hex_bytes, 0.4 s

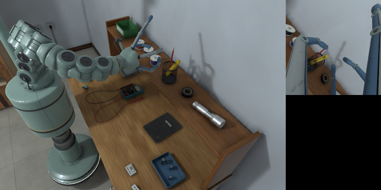R 59 514 773, 75 15 65, 65 6 -76, 62, tips 0 -36 180, 138 -45 166, 22 30 182, -22 31 182, -138 -45 166. Camera 1861, 0 72 69, 100 0 0

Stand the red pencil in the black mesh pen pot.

7EF8037468008008009DC8007EC8088008008008228358247DE836824800800800
